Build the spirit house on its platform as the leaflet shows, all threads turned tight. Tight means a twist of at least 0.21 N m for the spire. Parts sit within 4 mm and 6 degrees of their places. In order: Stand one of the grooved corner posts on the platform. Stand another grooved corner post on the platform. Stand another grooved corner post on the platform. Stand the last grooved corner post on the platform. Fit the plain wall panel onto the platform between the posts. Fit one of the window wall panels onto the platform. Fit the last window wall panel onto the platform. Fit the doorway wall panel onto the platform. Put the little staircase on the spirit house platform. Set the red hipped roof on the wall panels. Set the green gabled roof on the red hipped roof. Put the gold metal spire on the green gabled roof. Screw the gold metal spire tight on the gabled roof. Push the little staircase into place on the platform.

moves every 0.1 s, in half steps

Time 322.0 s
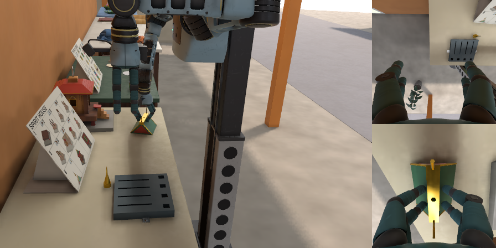C524 R461675659500600500401500511029t518478631i519523631m481523631r481478631e473555697 L471572446500600500485500599112t519566631i519434631m481434631r481566631e546517461

Rt500505500i500496500m500496500r500505500
Ri500496500m500496500r500505500
Rt500505500i500496500m500496500r500505500
Rt500499500i500496500m500496500r500505500
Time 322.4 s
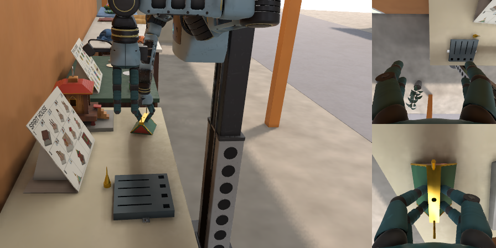C524 R461675659500600500401500511020t518482631i519518631m481518631r481482631e473555697 L471572446500600500485500599112t519566631i519434631m481434631r481566631e546517461

Ri500496500m500496500r500499500
Rt500507498i500491497m500491497r500510497
Rt500521491i500473486m500473486r500529485
Rt500531483i500459472m500459471r500543470
R502496499t500532481i500457467m500456467r500545466
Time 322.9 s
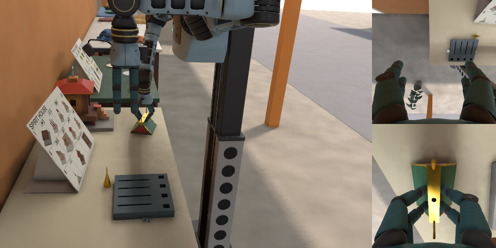C524 R461675659500600500401500511015t518484630i519516630m481516630r481484631e473555697 L471572446500600500485500599112t519566631i519434631m481434631r481566631e546517461

R502480499t500530482i500457467
R500462500m500457467r500543467
R485434496500506500500
R466410490500516500500
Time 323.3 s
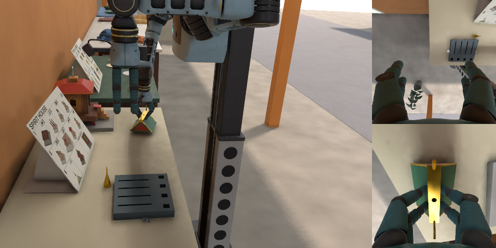C524 R461671659500600500401500511015t518485630i519516630m481516630r481485631e475552699 L471572446500600500485500599112t519566631i519434631m481434631r481566631e546517461

R440392483500528500500
R419380480500538500500
R404372483500546500500
R398368488500554500500
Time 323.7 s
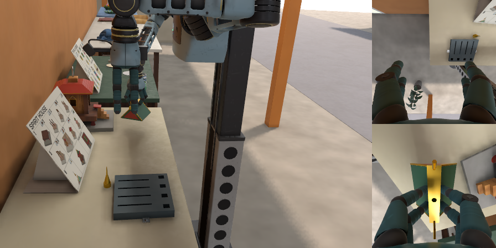C524 R450653656500600500404500529015t518485630i519516630m481516630r481485630e479545702 L471572446500600500485500599112t519566631i519434631m481434631r481566631e546517461

R398366497500560500500
R398364506500562500500
R400364514500566500500
R399364521498566501500
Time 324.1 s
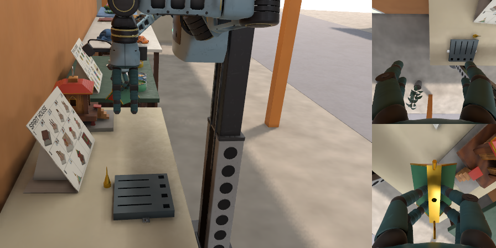C524 R433632656500600500419500558015t518485630i519516630m481516630r481485630e481540703 L471572446500600500485500599112t519566631i519434631m481434631r481566631e546517461

R398366528498568501500
R394368534500566500500
R388376540500564500500
R382384541500562500500
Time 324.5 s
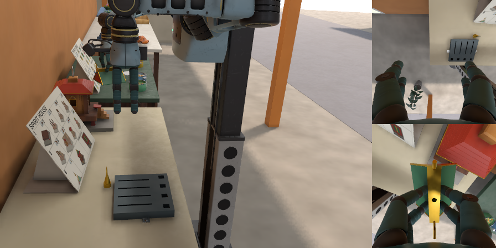C524 R416611661500600500445500583015t518485630i519516630m481516630r481485630e478538703 L471572446500600500485500599112t519566631i519434631m481434631r481566631e546517461

R373398541501558502500
R367414539501554502500e416490461
R372438534501544502500e409492451
R383462529501534502500e414494447
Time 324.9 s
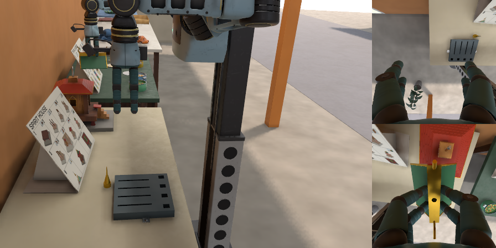C524 R396597668501600499472501596015t518485630i519516630m481516630r481485630e466537697 L471572446500600500485500599112t519566631i519434631m481434631r481566631e546517461

R408488521501522502500e430498452
R435504512
R465510506
R486506503504502503500
